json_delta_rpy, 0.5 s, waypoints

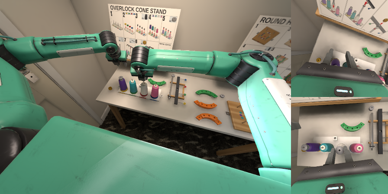R 543 152 181, 45 8 -89, 18 -98 0, 28. L 618 323 188, 46 8 -89, 18 -98 1, 42. Base. Camera 126 23 587, 56 16 -81, 27 -96 0

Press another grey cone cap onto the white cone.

{"right": {"position": {"x": 5.9, "y": 0.3, "z": -10.5}, "rotation": {"roll": 0.6, "pitch": -0.3, "yaw": -0.3}, "grip": 0.00}, "left": {"position": {"x": 0.0, "y": -1.0, "z": 0.3}}}
